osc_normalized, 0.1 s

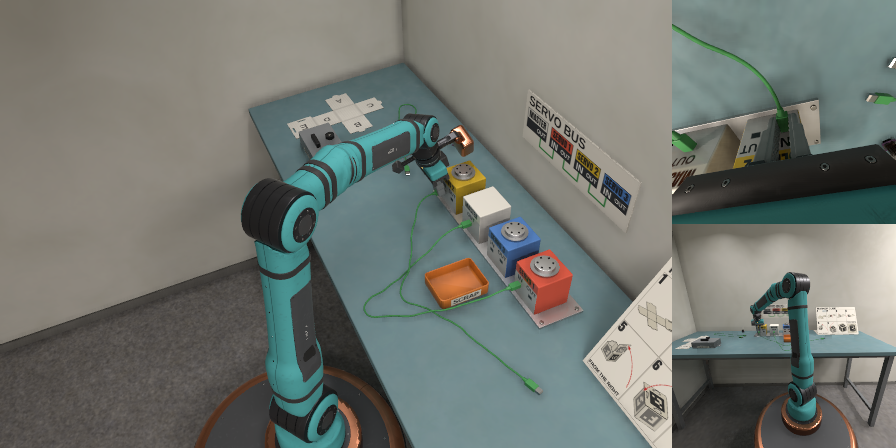R 642 291 860, 24 -3 -97, 10 99 0, 14. Base. Camera -64 -803 2000, 24 68 -69, 89 -44 -12

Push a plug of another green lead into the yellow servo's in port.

[-0.006, 0.002, 0.001, 0.000, 0.000, 0.000, 1.00, 0.000, 0.000, 0.000]
